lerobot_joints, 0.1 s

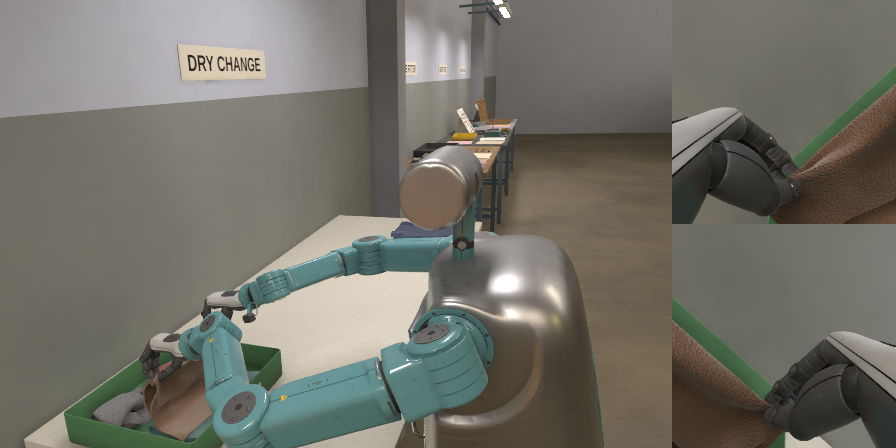R joints 90 23 -88 79 21 -58 76, 725 -103 950, 44 0 -90, 90 0 44, 0, tips 15 37 124, 22 52 126, 6 52 126. L joints 77 20 -69 79 13 -62 64, 724 99 942, 44 0 -90, -90 0 -44, 1, tips 15 -41 123, 20 -59 126, 4 -57 125. Torso joints 251. Base. Camera -24 900 1539, 35 -90 -26, -93 -35 -5
{"right_j1.pos": 90.1, "right_j2.pos": 23.1, "right_j3.pos": -87.8, "right_j4.pos": 79.1, "right_j5.pos": 20.9, "right_j6.pos": -58.5, "right_j7.pos": 76.4, "right_grip.pos": 0, "right_thumb_x.pos": 14.6, "right_thumb_y.pos": 37.1, "right_thumb_z.pos": 124.4, "right_index_x.pos": 22.0, "right_index_y.pos": 51.8, "right_index_z.pos": 126.1, "right_middle_x.pos": 6.2, "right_middle_y.pos": 51.6, "right_middle_z.pos": 125.9, "left_j1.pos": 77.5, "left_j2.pos": 20.2, "left_j3.pos": -69.1, "left_j4.pos": 78.5, "left_j5.pos": 12.9, "left_j6.pos": -61.7, "left_j7.pos": 63.5, "left_grip.pos": 1, "left_thumb_x.pos": 15.3, "left_thumb_y.pos": -41.4, "left_thumb_z.pos": 122.9, "left_index_x.pos": 20.2, "left_index_y.pos": -58.5, "left_index_z.pos": 125.5, "left_middle_x.pos": 4.0, "left_middle_y.pos": -56.8, "left_middle_z.pos": 125.0, "t1.pos": 251.2, "forward.pos": 0.0, "left.pos": 0.0, "turn_left.pos": 0.0}

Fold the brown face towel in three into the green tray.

{"right_j1.pos": 88.9, "right_j2.pos": 21.8, "right_j3.pos": -87.8, "right_j4.pos": 76.1, "right_j5.pos": 19.8, "right_j6.pos": -56.6, "right_j7.pos": 76.6, "right_grip.pos": 0, "right_thumb_x.pos": 18.6, "right_thumb_y.pos": 66.3, "right_thumb_z.pos": 110.9, "right_index_x.pos": 19.2, "right_index_y.pos": 31.1, "right_index_z.pos": 115.8, "right_middle_x.pos": 5.0, "right_middle_y.pos": 41.7, "right_middle_z.pos": 120.4, "left_j1.pos": 76.2, "left_j2.pos": 19.5, "left_j3.pos": -69.3, "left_j4.pos": 75.6, "left_j5.pos": 11.3, "left_j6.pos": -58.8, "left_j7.pos": 64.0, "left_grip.pos": 0, "left_thumb_x.pos": 18.3, "left_thumb_y.pos": -64.0, "left_thumb_z.pos": 111.9, "left_index_x.pos": 19.7, "left_index_y.pos": -39.3, "left_index_z.pos": 117.1, "left_middle_x.pos": 4.6, "left_middle_y.pos": -47.6, "left_middle_z.pos": 120.7, "t1.pos": 251.2, "forward.pos": 0.0, "left.pos": -0.3, "turn_left.pos": 0.0}
